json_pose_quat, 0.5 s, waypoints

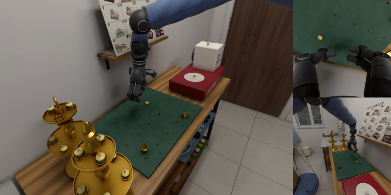R 844 -345 911, 7 6 -100, -23 97 4, 26, tips 0 -25 159, 15 24 161, -15 24 161. Base. Camera 421 186 1373, 47 -67 -57, -84 -55 -5
{"arm": {"position": [0.844, -0.345, 0.911], "rotation": [0.038, -0.116, 0.992, 0.025], "gripper": 0.026, "thumb": [0.000, -0.025, 0.159], "index": [0.015, 0.024, 0.161], "middle": [-0.015, 0.024, 0.161]}, "base": [0.000, 0.000, 0.000]}

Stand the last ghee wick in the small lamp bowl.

{"arm": {"position": [0.860, -0.441, 0.833], "rotation": [0.054, 0.122, 0.991, 0.020], "gripper": 0.027, "middle": [-0.015, 0.024, 0.160]}}
